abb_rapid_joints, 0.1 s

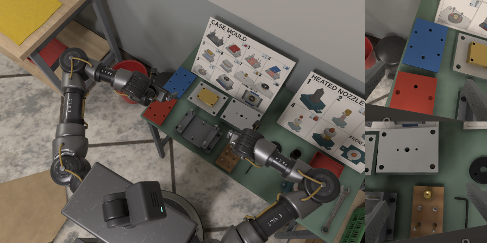R joints 100 32 -95 125 -82 -23 -7, 537 -176 160, 49 8 -87, 17 -99 0, 110. L joints 97 38 -95 125 -84 -35 -5, 565 232 160, 63 -1 -78, -2 -100 -1, 110. Torso joints 709. Base. Camera 82 -179 1347, 30 20 -93, 51 -86 -2
T_ROB_R: MoveAbsJ [100.1,31.5,-94.9,124.6,-81.8,-22.5,-7.2], vmax, fine, tool0;
T_ROB_R: g_MoveTo 110.0;
T_ROB_L: MoveAbsJ [96.9,37.8,-94.5,125.4,-84.0,-34.6,-4.7], vmax, fine, tool0;
T_ROB_L: g_MoveTo 110.0;
Set_torso [709.2];
Set_base [0.0,0.0,0.0];

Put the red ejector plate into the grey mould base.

T_ROB_R: MoveAbsJ [100.1,31.5,-94.8,123.6,-81.5,-22.3,-8.2], vmax, fine, tool0;
T_ROB_L: MoveAbsJ [96.4,37.9,-94.8,125.9,-84.0,-35.3,-4.2], vmax, fine, tool0;
